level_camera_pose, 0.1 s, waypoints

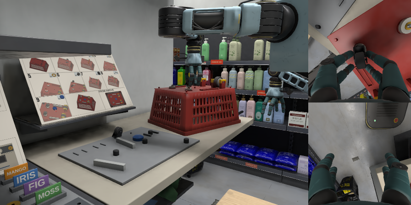R 650 257 1215, 0 100 0, -85 0 -52, 112, tips 19 -66 131, 19 66 131, -19 66 131, -19 -66 131. L 179 86 1054, 0 100 0, -10 0 99, 26, tips 18 21 131, 19 -21 131, -19 -21 131, -19 21 131. Base. Camera 303, 0 17 99, 100 0 0
R662564554500600500415500448112t500500500i500500500m500500500r500500500 L545522513500600500490500599026t500500500i500500500m500500500r500500500 B500500500

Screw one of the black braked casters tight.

L545522513500600500488500599006t500483492i500526488m500525489r500475488
